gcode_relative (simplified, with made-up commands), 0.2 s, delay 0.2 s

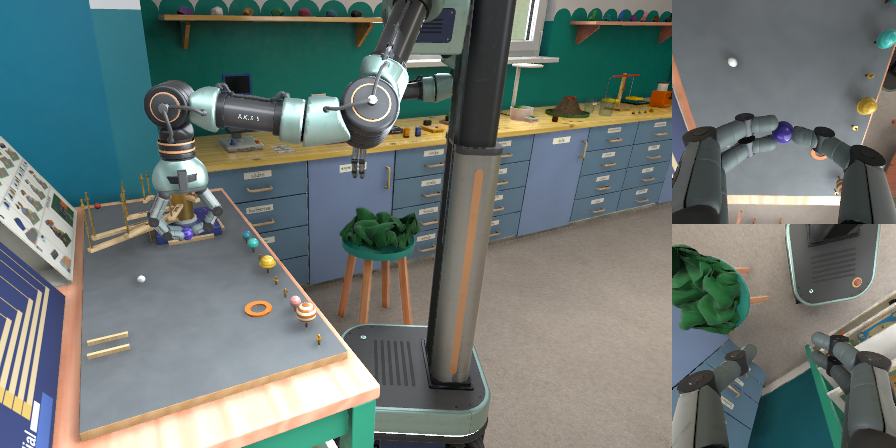R 173 -256 46, 0 -3 -100, 13 99 -3, 60, tips 0 -39 146, 12 38 146, -12 38 146. L 479 461 124, 1 0 -100, -89 -45 -1, 13, tips 0 16 129, 12 -14 130, -12 -14 131. Base. Camera 171 1215 477, 5 -92 -39, -100 -6 1

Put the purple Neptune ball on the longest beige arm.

T1 G91 G1 X0.8 Y0.8 Z0.1 A-0.1 B0.1 C0.0 S59.8
T2 G91 G1 X0.9 Y0.9 Z-1.0 A0.0 B0.0 C0.0 S0.0
M100 (base) 10.2 16.5 -3.8
